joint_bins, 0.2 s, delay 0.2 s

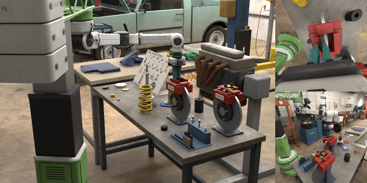R joints 19 80 85 67 -79 -91 61, 660 -485 1049, -1 0 -100, 55 -84 0, 16. Torso joints 536. Base. Camera -1431 -501 1665, 94 11 -32, 11 -99 -2

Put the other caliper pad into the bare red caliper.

129 131 125 132 126 123 123 58 128 128 128 128
